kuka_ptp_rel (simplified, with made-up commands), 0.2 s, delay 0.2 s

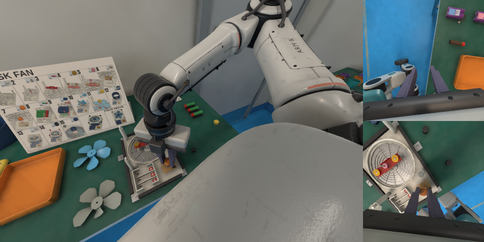R joints 116 41 -112 135 -78 74 -34, 298 -144 62, 0 0 -100, -85 -53 0, 22. L joints 107 80 -87 130 105 -103 -38, 316 327 135, 0 0 -100, 100 1 0, 40. Torso joints 274. Base. Head -42 46. Camera 130 -54 444, 52 -46 -72, -67 -74 0

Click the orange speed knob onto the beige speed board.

R: PTP_REL {A1 -0.76, A2 -0.27, A3 -0.53, A4 -0.06, A5 -1.12, A6 -0.48, A7 0.34}
R: GRIP(0.0)
